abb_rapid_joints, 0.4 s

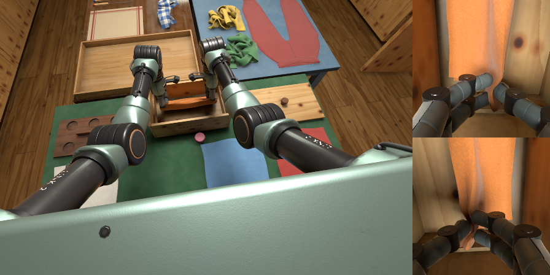R joints 42 -14 45 -10 -88 9, 615 -104 93, 0 0 -100, 100 1 0, 1, tips 0 -20 144, 12 -2 145, -12 -2 145. L joints 42 -14 44 -11 -87 11, 613 96 92, 0 0 -100, -100 -1 0, 0, tips 0 21 144, 12 4 145, -12 4 145. Torso joints 807. Base. Camera 115 -9 769, 41 -6 -91, -15 -99 0
T_ROB_R: MoveAbsJ [42.5,-13.6,44.6,-9.9,-87.8,9.3], vmax, fine, tool0;
T_ROB_R: g_MoveTo 1.2;
T_ROB_R: Set_thumb [0.0,-20.3,144.5];
T_ROB_R: Set_index [11.5,-2.5,145.5];
T_ROB_R: Set_middle [-11.5,-1.5,145.0];
T_ROB_L: MoveAbsJ [42.5,-14.4,44.1,-10.5,-87.4,10.9], vmax, fine, tool0;
T_ROB_L: g_MoveTo 0.1;
T_ROB_L: Set_thumb [0.0,21.3,144.2];
T_ROB_L: Set_index [11.5,4.1,144.7];
T_ROB_L: Set_middle [-11.5,4.1,144.6];
Set_torso [806.9];
Set_base [0.0,0.0,0.0];

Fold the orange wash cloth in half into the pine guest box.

T_ROB_R: MoveAbsJ [41.8,-13.5,42.3,-9.6,-88.2,9.7], vmax, fine, tool0;
T_ROB_R: g_MoveTo 0.5;
T_ROB_R: Set_thumb [0.0,-0.1,136.1];
T_ROB_R: Set_index [11.5,-17.0,137.2];
T_ROB_R: Set_middle [-11.5,-15.2,137.2];
T_ROB_L: MoveAbsJ [41.3,-14.3,42.6,-10.3,-87.9,11.1], vmax, fine, tool0;
T_ROB_L: g_MoveTo 0.0;
T_ROB_L: Set_thumb [0.0,2.8,136.8];
T_ROB_L: Set_index [11.5,16.9,137.3];
T_ROB_L: Set_middle [-11.5,16.6,137.9];
